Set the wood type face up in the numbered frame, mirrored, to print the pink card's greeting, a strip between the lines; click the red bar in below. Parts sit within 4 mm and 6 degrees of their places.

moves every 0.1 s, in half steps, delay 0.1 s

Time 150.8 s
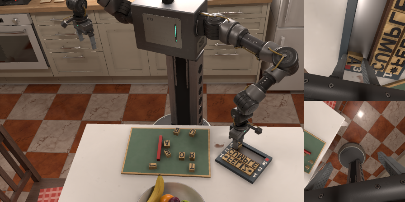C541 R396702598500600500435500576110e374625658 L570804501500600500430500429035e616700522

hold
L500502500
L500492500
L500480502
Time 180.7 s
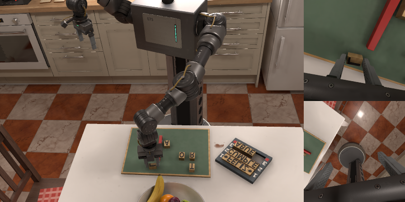C541 R396702598500600500435500576110e374625658 L466804480500600500600500501041e511713513

L502500500500500500490
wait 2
L500500500
L500498500500500500493
L500490500500500500504
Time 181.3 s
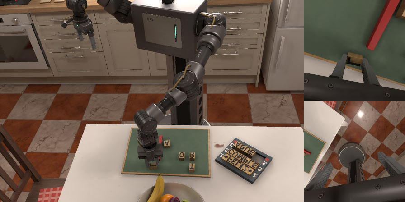C541 R396702598500600500435500576110e374625658 L466804480500600500600500501035e511713513

L500480500
L500470500
L502464500
L508464501500504500500
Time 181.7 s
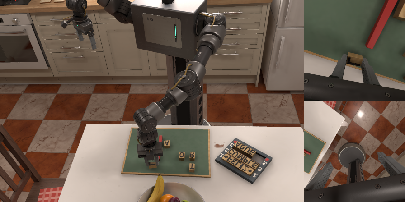C541 R396702598500600500435500576110e374625658 L466799480500600500600500501035e513710511

L516470502502510500500
L538478500502520500500e551474474
L559484501500532500500e576466467
L587490503500546500500e599470461
